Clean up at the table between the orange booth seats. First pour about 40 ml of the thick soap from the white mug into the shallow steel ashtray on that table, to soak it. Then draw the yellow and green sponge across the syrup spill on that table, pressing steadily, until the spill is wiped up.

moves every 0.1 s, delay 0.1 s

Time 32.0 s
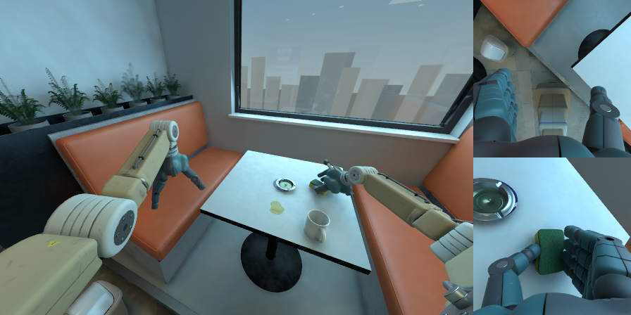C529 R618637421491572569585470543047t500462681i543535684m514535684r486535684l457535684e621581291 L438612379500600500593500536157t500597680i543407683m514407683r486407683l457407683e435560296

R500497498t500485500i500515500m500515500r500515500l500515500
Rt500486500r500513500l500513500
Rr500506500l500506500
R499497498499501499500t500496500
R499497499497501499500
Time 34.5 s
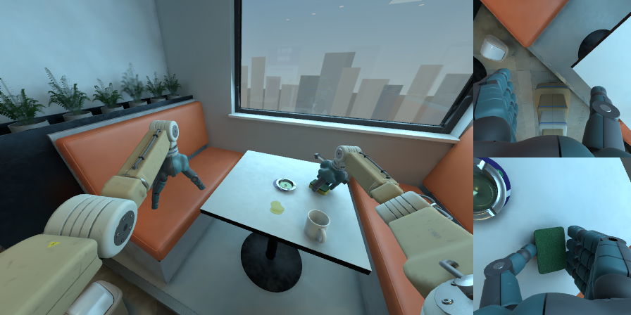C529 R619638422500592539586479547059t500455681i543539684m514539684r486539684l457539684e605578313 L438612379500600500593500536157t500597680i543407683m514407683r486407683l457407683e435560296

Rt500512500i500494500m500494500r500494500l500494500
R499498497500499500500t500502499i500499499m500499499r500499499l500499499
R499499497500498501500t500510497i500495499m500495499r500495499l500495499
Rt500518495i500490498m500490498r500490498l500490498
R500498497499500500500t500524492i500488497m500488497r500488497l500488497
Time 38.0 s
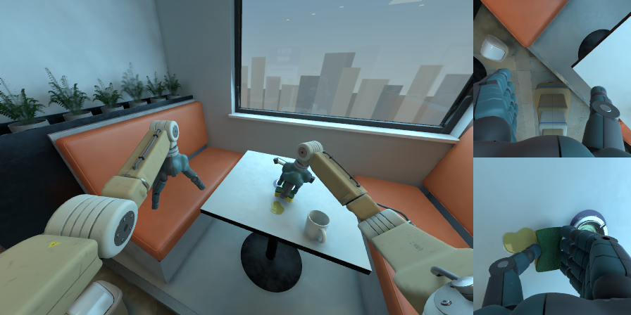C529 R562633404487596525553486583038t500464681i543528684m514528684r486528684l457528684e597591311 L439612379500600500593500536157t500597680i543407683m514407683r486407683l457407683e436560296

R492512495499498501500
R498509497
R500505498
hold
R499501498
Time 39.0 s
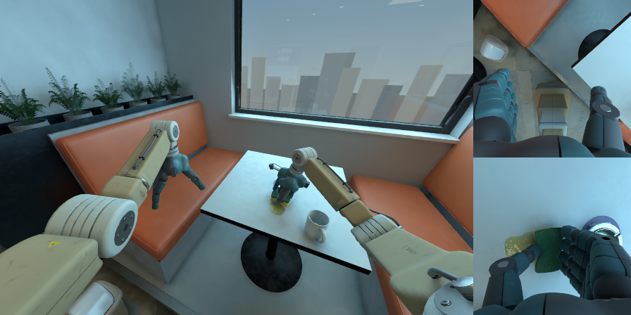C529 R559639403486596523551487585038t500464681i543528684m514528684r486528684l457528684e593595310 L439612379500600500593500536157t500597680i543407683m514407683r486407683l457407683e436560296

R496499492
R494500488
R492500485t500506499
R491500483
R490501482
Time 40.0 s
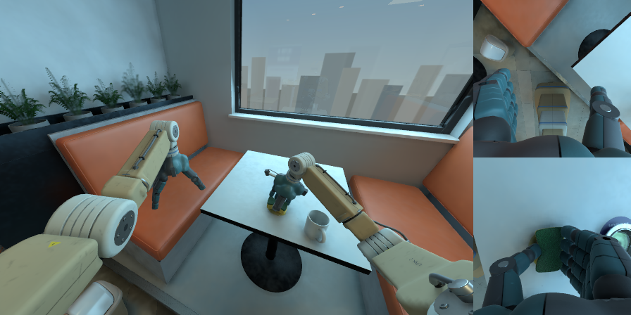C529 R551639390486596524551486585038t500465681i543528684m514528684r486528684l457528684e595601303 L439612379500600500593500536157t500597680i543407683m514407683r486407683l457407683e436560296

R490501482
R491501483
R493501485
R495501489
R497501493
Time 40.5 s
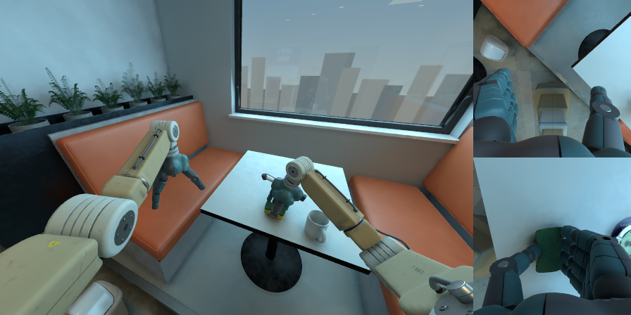C529 R547640383486596524551486585038t500465681i543528684m514528684r486528684l457528684e595604300 L439612379500600500593500536157t500597680i543407683m514407683r486407683l457407683e436560297

R498501495
hold
hold
R499499497
R499495497
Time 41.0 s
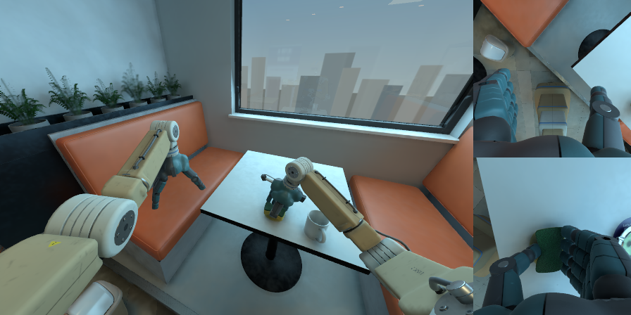C529 R546640383486596524551487585038t500465681i543528684m514528684r486528684l457528684e595605299 L439612379500600500593500536157t500597680i543407683m514407683r486407683l457407683e436560297

R499491496
R495487493500500500500
R490484488
R485489482
R482497479
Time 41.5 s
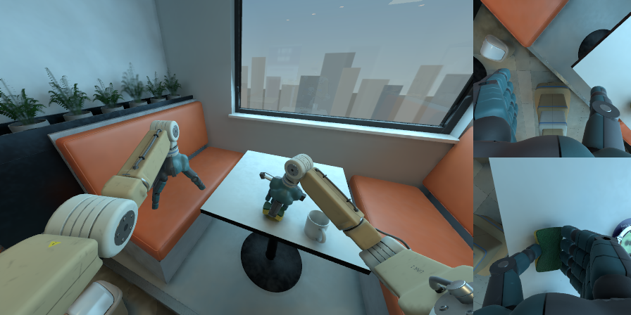C529 R543635379486596524551487585038t500465681i543528684m514528684r486528684l457528684e595604300 L439612379500600500593500536157t500597680i543407683m514407683r486407683l457407683e436560296

R485506483
R492511490
R497511496
R499508498
hold
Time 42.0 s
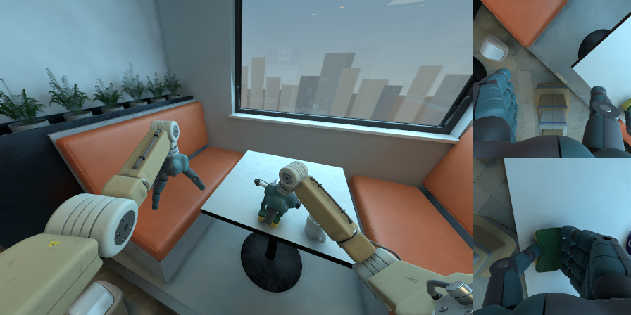C529 R538639374486596524551487585038t500465681i543528684m514528684r486528684l457528684e590611296 L439612379500600500593500536157t500597680i543407683m514407683r486407683l457407683e436560297

hold
hold
R500501499
R501500501
R504500504
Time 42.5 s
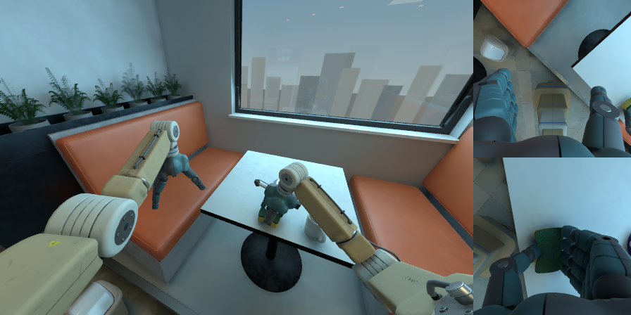C529 R538640374486596524551487585038t500465681i543528684m514528684r486528684l457528684e590611295 L439612379500600500593500536157t500597680i543407683m514407683r486407683l457407683e436560297

R507500510
R510500516
R513500520
R514500522t500506499i500497500m500497500l500497500
R514500522
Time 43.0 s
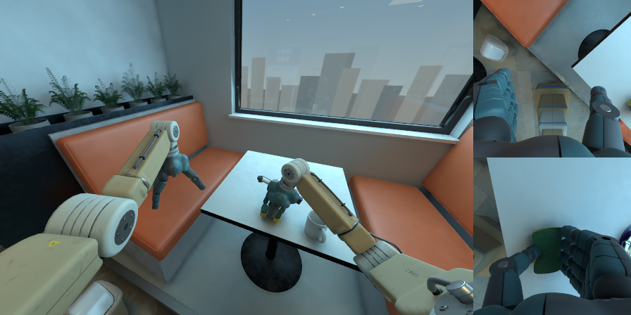C529 R543640381485596523551487585038t500464681i543528683m514528683r486528683l457528683e592607299 L439612379500600500593500536157t500597680i543407683m514407683r486407683l457407683e436560297

R513500521
R514500522t500505499
R514500522i500499500m500499500l500499500
R514500522t500504500
R514500522r500499500
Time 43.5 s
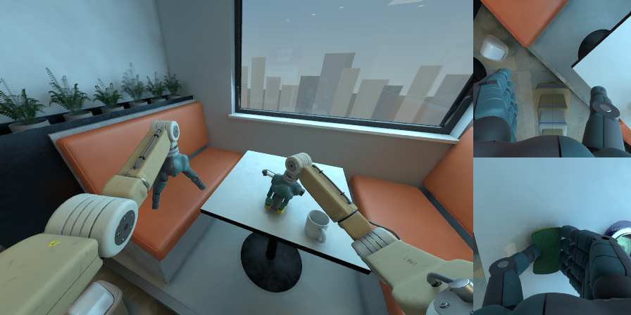C529 R550640393485596523551488585038t500464681i543527684m514527684r486527684l457527684e592602305 L439612379500600500593500536157t500597680i543407683m514407683r486407683l457407683e436560297

R514500521
R515500519t500505499
R516500514
R515500507501500500500t500505499
R512500496
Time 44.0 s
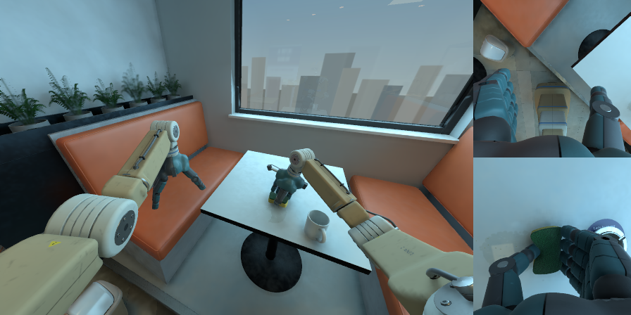C529 R557640403485596523551488585039t500462681i543527684m514527684r486527684l457527684e592597310 L439612379500600500593500536157t500597680i543407683m514407683r486407683l457407683e436560297

R508500487 L500498496
R501501480
R494501477
R489500475t500506498
R487500474i500497499m500497499r500497499l500497499
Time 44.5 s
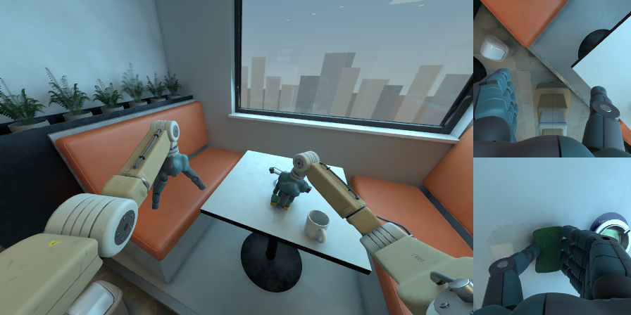C529 R557640396485596524550486585041t500462681i543529684m514529684r486529684l457529684e597598305 L439612379500600500593500536157t500597680i543407683m514407683r486407683l457407683e436560296

R487501475t500507499
R487501475
R487501475t500507499i500496499m500496499r500496499l500496499
R486500475
R486501475
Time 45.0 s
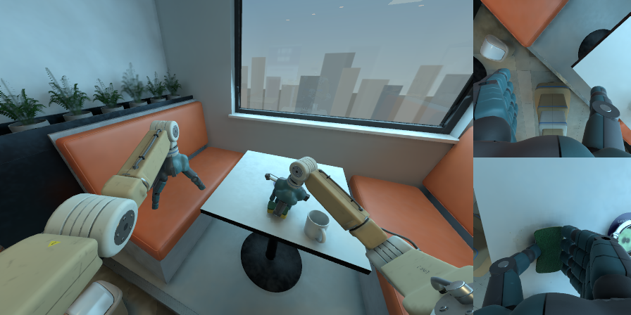C529 R550640384486596525551486585038t500465681i543529684m514529684r486529684l457529684e598603299 L439612379500600500593500536157t500597680i543407683m514407683r486407683l457407683e436560297

R487501475t500505499i500497499m500497499l500497499
R487501475t500504499r500497499
R487500475
R487501477
R489501480
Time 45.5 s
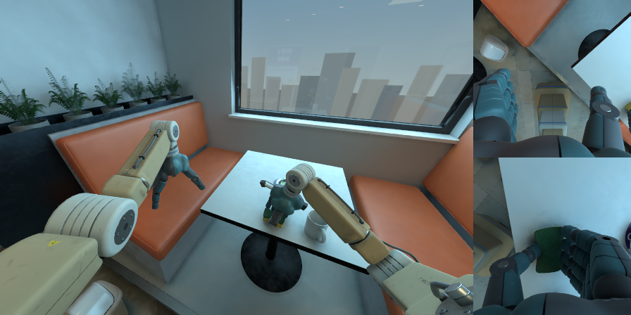C529 R543640372486596525550486585039t500465681i543529684m514529684r486529684l457529684e597608293 L439612379500600500593500536157t500597680i543407683m514407683r486407683l457407683e436560297

R492501485t500505499
R495501489
Ri500496499m500496499r500496499l500496499
hold
hold
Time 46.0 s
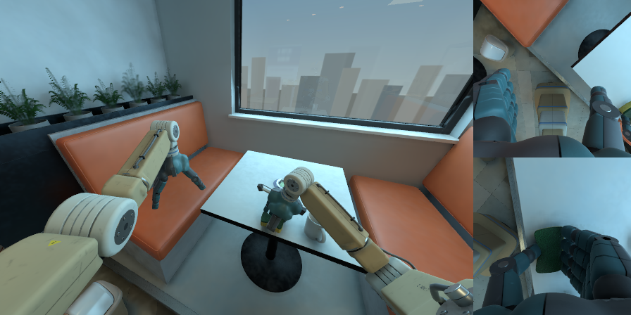C529 R540640367485596524550486585038t500465681i543529684m514529684r486529684l457529684e595611290 L439612379500600500593500536157t500597680i543407683m514407683r486407683l457407683e436560297

Rt500506499
hold
hold
hold
R500496498
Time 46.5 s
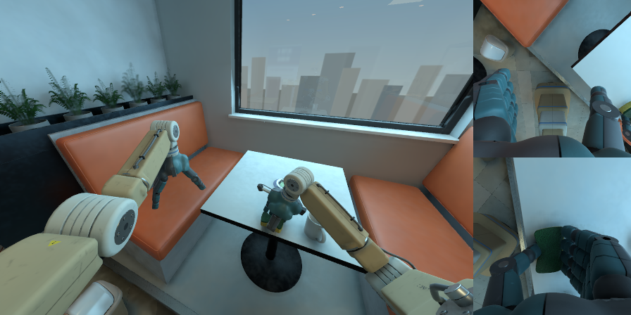C529 R540640367485596524550486585038t500465681i543529684m514529684r486529684l457529684e595611291 L439612379500600500593500536157t500597680i543407683m514407683r486407683l457407683e436560297

R501491499t500505499
R503487503500501500500
R507484509500503500500t500504499i500497500m500497500r500497500l500497500
R513482517501505500500
R519482525502506500500i500498500m500498500r500498500l500498500
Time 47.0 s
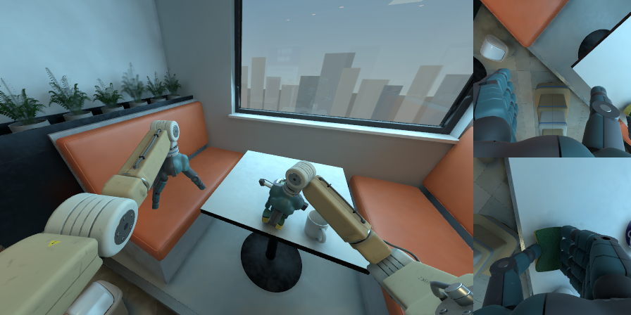C529 R542635370486596524553487584037t500465681i543528684m514528684r486528684l457528684e597607294 L439612379500600500593500536157t500597680i543407683m514407683r486407683l457407683e436560297

R524485532503508500500t500504499
R528487538504510500500t500503499
R531489540505511500500
R533490540505511500500
R535492538505511500500
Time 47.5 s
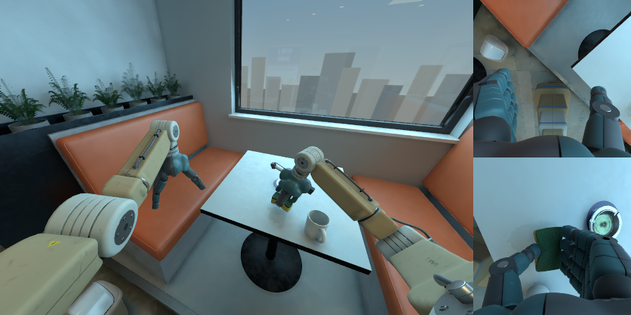C529 R557629390490594531567483573039t500463681i543528684m514528684r486528684l457528684e604596301 L439612379500600500593500536157t500597680i543407683m514407683r486407683l457407683e436560296

R536492537505511500500t500505499
R538494535505512499500t500506499
R540495534505512499500
R541498532505511500500
R543499530505511499500
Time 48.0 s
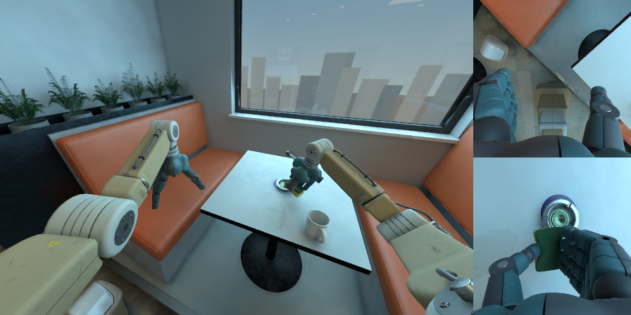C529 R579626410497592539580479556039t500463681i543528684m514528684r486528684l457528684e605587307 L439612379500600500593500536157t500597680i543407683m514407683r486407683l457407683e435560296

R544500527505512499500
R545501525506512499500
R547503523506512499500
R548505520505511499500t500505499
R548506519505511499500
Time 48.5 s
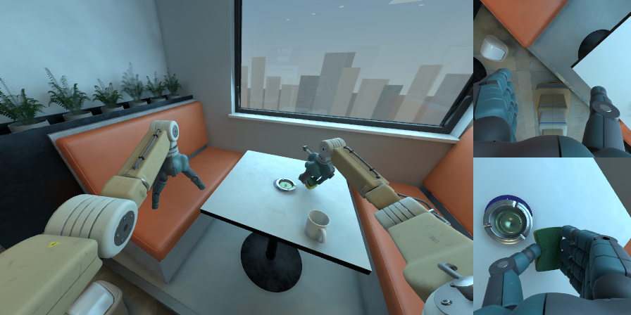C529 R604628425506589545590476535039t500463681i543528684m514528684r486528684l457528684e605581311 L438612379500600500593500536157t500597680i543407683m514407683r486407683l457407683e435560296

R548507517505511499500
R545508515504510499500
R540508512504510499500
R530509508503508499500
R521510504502505498500
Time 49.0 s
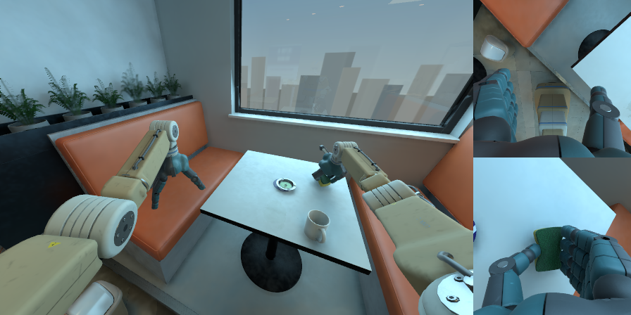C529 R629633435515586549595475516039t500463681i543528684m514528684r486528684l457528684e599574319 L438612379500600500593500536157t500597680i543407683m514407683r486407683l457407683e435560296

R510509500502503498500
R499503498502501498500e466463527
R496504491500500499500e473469520
hold
hold
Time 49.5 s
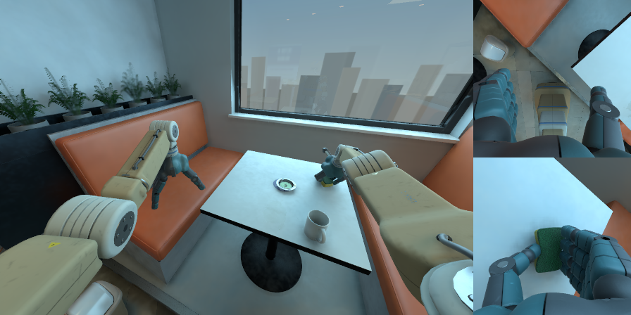C529 R635638436517585549596474513039t500463681i543528684m514528684r486528684l457528684e586558332 L438612379500600500593500536157t500597680i543407683m514407683r486407683l457407683e435560296

hold
hold
hold
hold
Rt500499500i500505500m500505500r500505500l500505500
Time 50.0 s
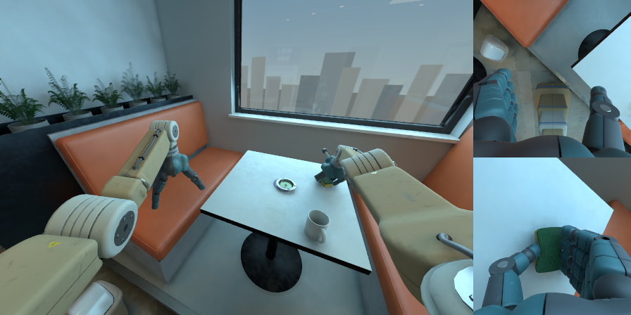C529 R635638437517585549596473512039t500463681i543528684m514528684r486528684l457528684e585557332 L438612379500600500593500536157t500597680i543407683m514407683r486407683l457407683e435560296

Rt500488500i500516500m500517500r500516500l500516500
Rt500481500i500519500m500519500r500519500l500519500
Rt500482499i500519499m500519499r500520499l500520499
Rt500484499r500514499
Rt500486499r500507500
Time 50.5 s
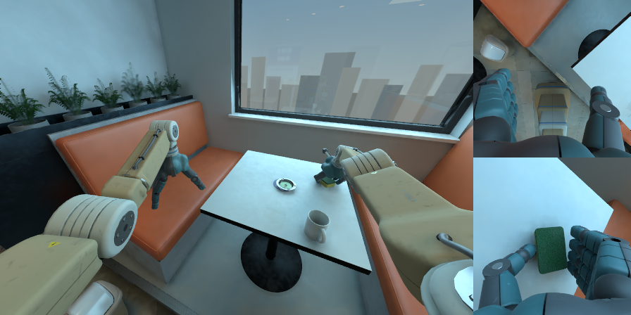C529 R635638437517585549596474512074t500450681i543549684m514549684r486549684l457549684e585557332 L438612379500600500593500536157t500597680i543407683m514407683r486407683l457407683e435560296

Rt500488499r500502500l500502500
hold
hold
hold
Rt500496500
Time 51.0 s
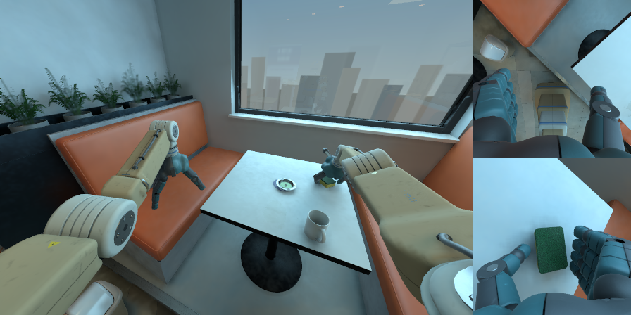C529 R635638437517585549596474512087t500441679i543553683m514553683r486553683l457553683e586557332 L438612379500600500593500536157t500597680i543407683m514407683r486407683l457407683e435560296

hold
Rt500497501
Rt500498501
R503508483498503500500t500499501e518536483
R496496492501501499500
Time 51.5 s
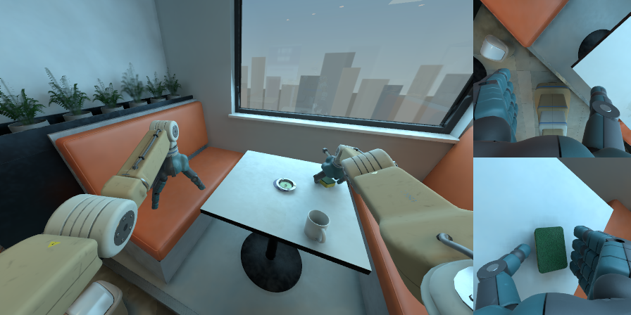C529 R635638437517585549596474512087t500440680i543553683m514553683r486553683l457553683e586557332 L438612379500600500593500536157t500597680i543407683m514407683r486407683l457407683e435560296

R495493491t500500501
R494489492t500501501
R495483487t500503500 L499498495
R494475484t500504500 L498498494
R494468480
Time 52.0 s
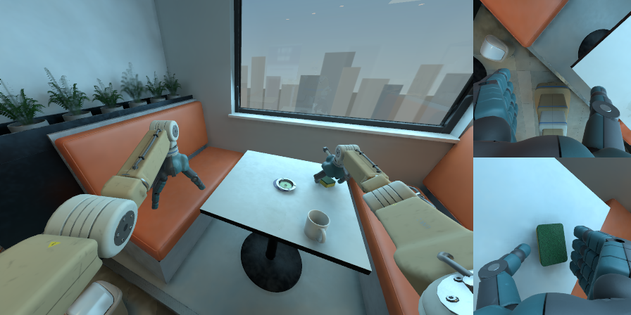C530 R633634433518585550596473511086t500441681i543553683m514553683r486553683l457553683e599574319 L438612379500600500593500536157t500597680i543407683m514407683r486407683l457407683e435560296

R494463478
R494463478
R494465479
R495473484
R497481489
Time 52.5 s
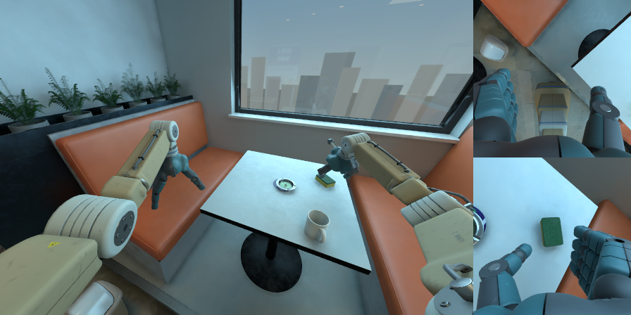C529 R629617423519584550595472511084t500443681i543553683m514553683r486553683l457553683e614572307 L438612379500600500593500536157t500597680i543407683m514407683r486407683l457407683e435560296

R499490494
R500495497
hold
hold
hold
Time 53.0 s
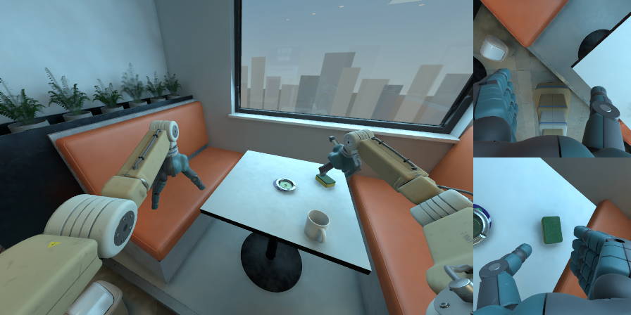C529 R628614421518585550596473512084t500443681i543553683m514553683r486553683l457553683e617570305 L438612379500600500593500536157t500597680i543407683m514407683r486407683l457407683e435560296

hold
hold
hold
hold
hold
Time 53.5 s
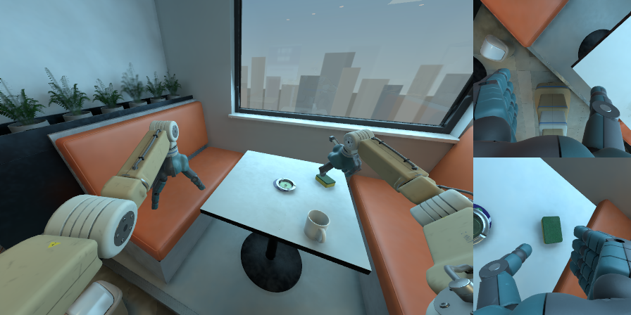C529 R629614421518585550596473512084t500443681i543553683m514553683r486553683l457553683e617570305 L438612379500600500593500536157t500597680i543407683m514407683r486407683l457407683e435561296

hold
hold
hold
hold
hold
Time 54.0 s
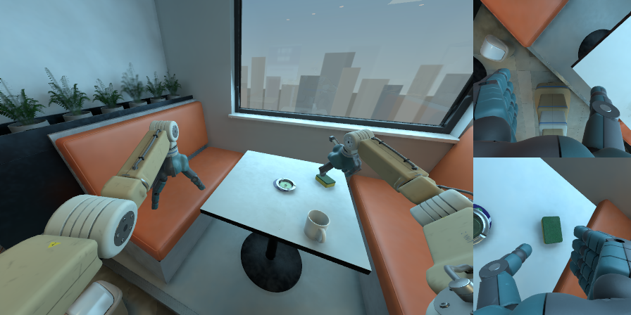C529 R628614421518585550596473512084t500443681i543553683m514553683r486553683l457553683e617570305 L438612379500600500593500536157t500597680i543407683m514407683r486407683l457407683e435561296

hold
hold
hold
hold
hold
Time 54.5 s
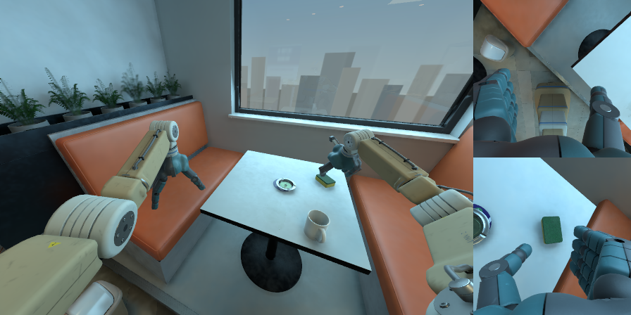C529 R628614421518585550596473512084t500443681i543553683m514553683r486553683l457553683e617570305 L438612379500600500593500536157t500597680i543407683m514407683r486407683l457407683e435561296

done
